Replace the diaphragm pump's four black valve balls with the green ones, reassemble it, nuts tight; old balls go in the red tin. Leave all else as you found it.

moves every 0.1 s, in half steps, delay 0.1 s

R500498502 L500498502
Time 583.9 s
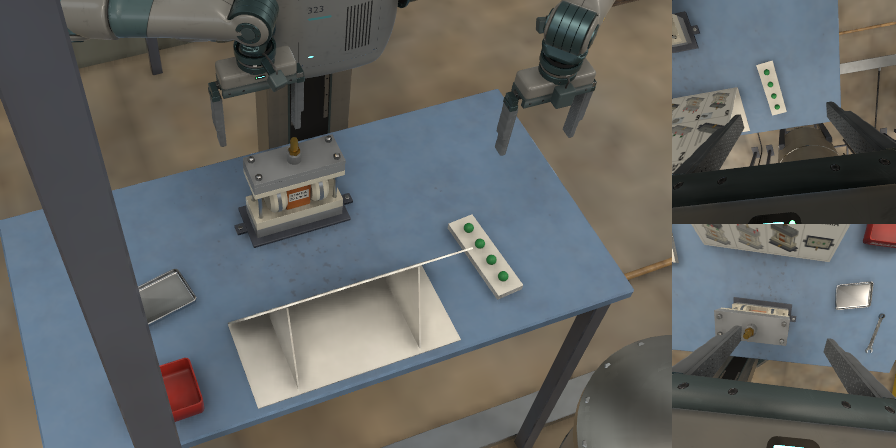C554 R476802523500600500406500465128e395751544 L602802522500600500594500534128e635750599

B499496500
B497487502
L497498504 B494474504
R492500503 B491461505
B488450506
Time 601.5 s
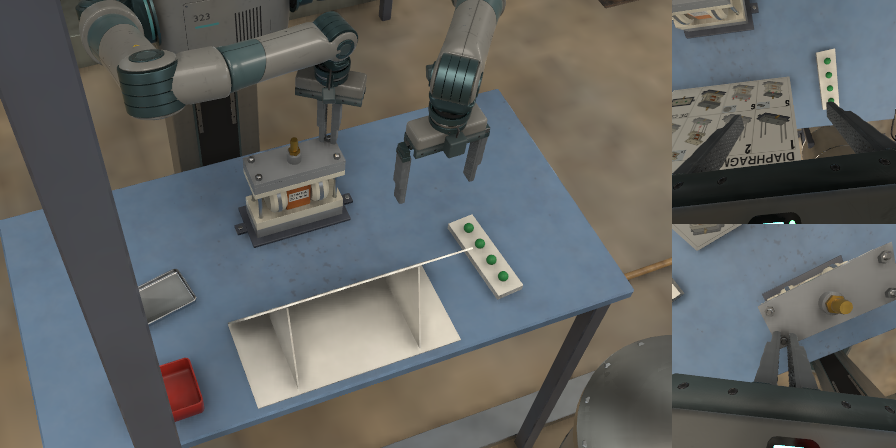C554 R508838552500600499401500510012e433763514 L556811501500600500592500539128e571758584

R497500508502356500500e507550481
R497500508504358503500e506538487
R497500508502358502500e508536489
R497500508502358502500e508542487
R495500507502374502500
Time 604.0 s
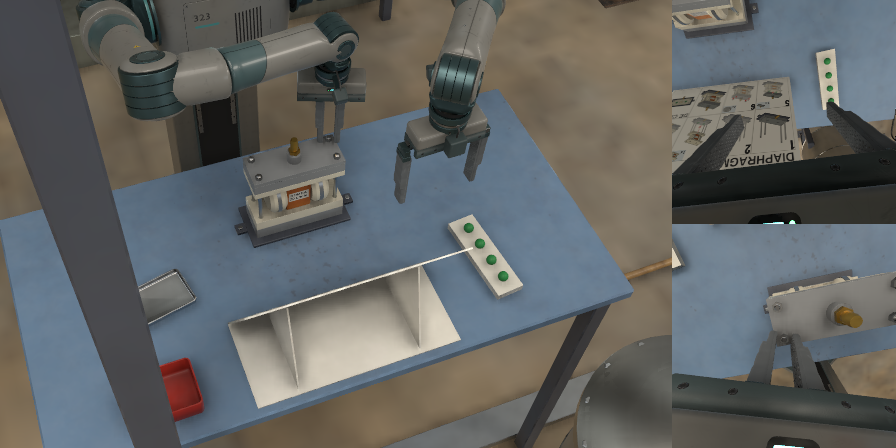C554 R508838553500600500400500507022e434764514 L556811501500600500592500540128e571758584

R498496502500644500500
R498498500500642500500e495444532
R496498501500642500500
R496498501500642498500
R496498501498644498500e496444542
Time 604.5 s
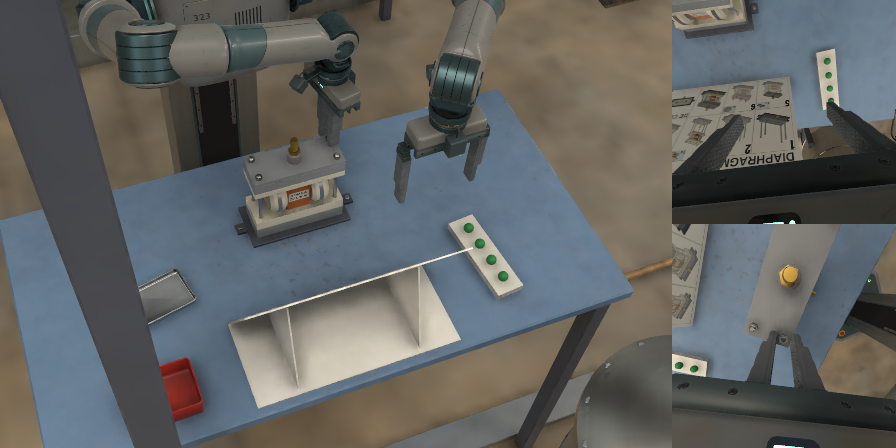C554 R508838553499600500453500588022e433752521 L556811501500600500592500539128e571758584

R498498500498644498500
R498498500498644500500
R498498502500642500500e506442555
R496496501500642500500
R496496499500642500500
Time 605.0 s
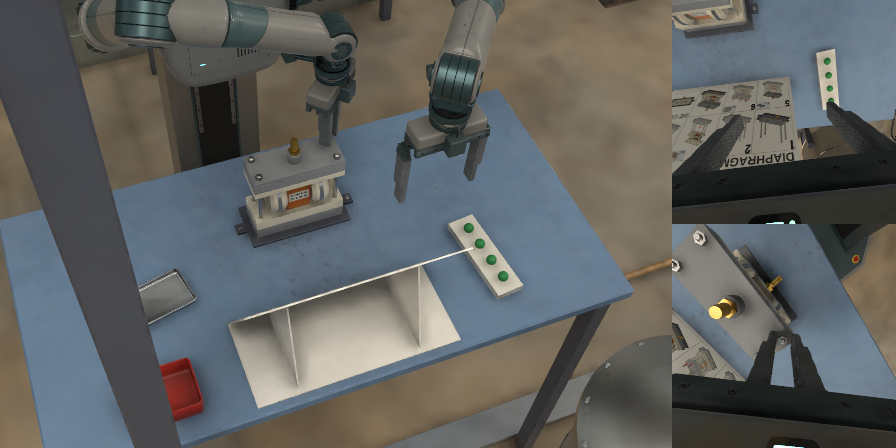C554 R508838553499600500549500587022e433740530 L556811501500600500592500540128e571758584

R498496500498644500500
R498498500498644500500
R498498502498642500500
R498498502498642498500e520454584
R498498502498642498500
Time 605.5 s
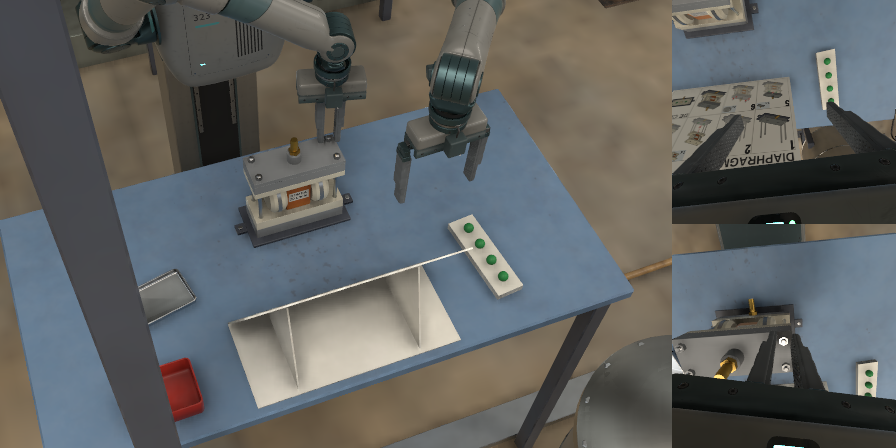C554 R508838553499600500600501505022e435729545 L556811501500600500592500540128e571758584

R498496500498640498500
R498496500500606500500
R498496500500562500500
hold
R496500499500508500484
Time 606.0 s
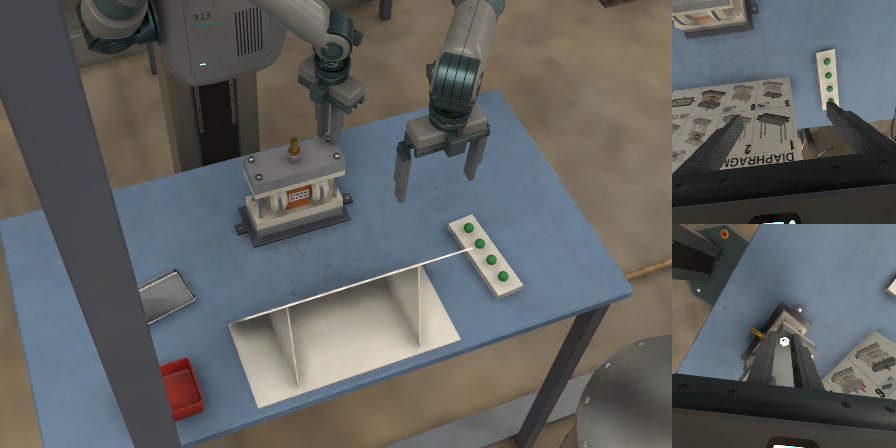C554 R508838553500600500576500435022e439721561 L556811501500600500592500540128e571758584

hold
R496498501500500500500
hold
R496498501500496500500
R495500503500464500500e489520452
R496500501500420500500
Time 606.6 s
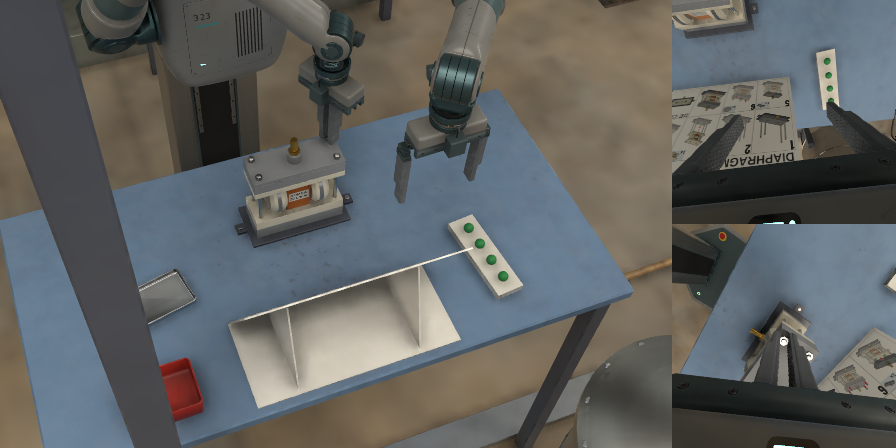C554 R509838553500600500575500433012e439721561 L556811501500600500592500540128e571758584

R496500501500382500500
R496500501502364500500
R496500501502358500500
R496500501502356500500
R498500502502356500500
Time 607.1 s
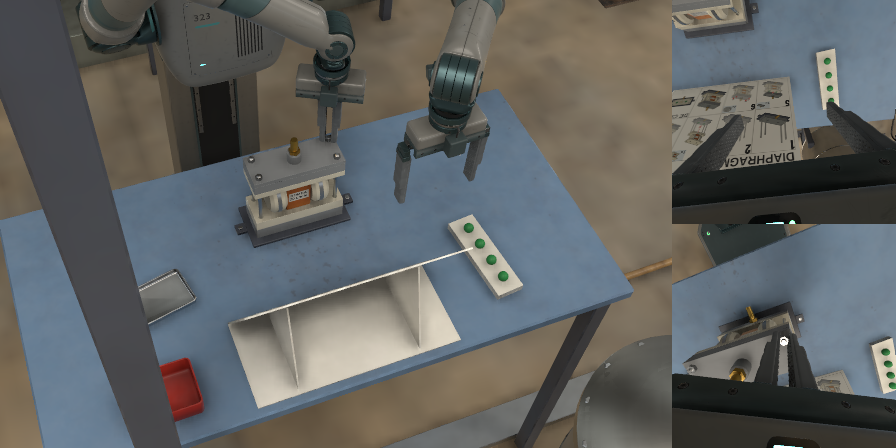C554 R508838553500600499600500500012e435728546 L556811501500600500592500540128e571758584

R498500502502356500500
R498500502502356500500
R498500502502356500500e496570429
R500500502502356500500
R499500504502356500500
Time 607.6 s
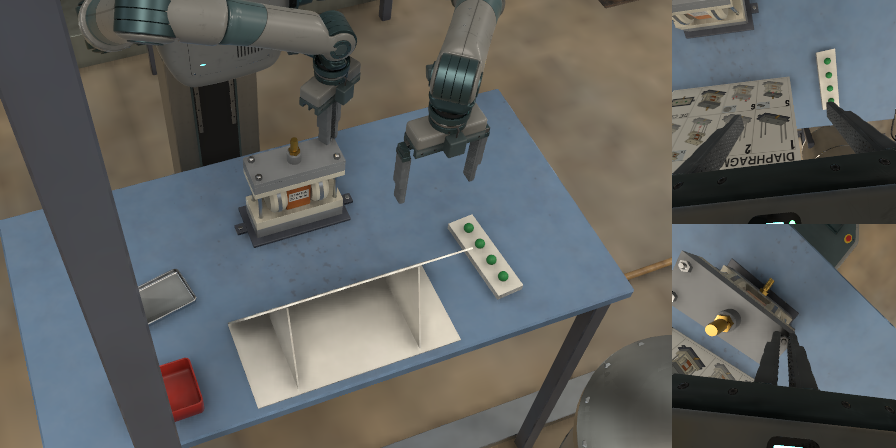C554 R508838553500600499545501589012e432743528 L556811501500600500592500539128e571758584

R499500504502356500500e502570446
R499500504502356500500
R499500506502356500500
R499500506504354501500e504566458
R499500506504354501500
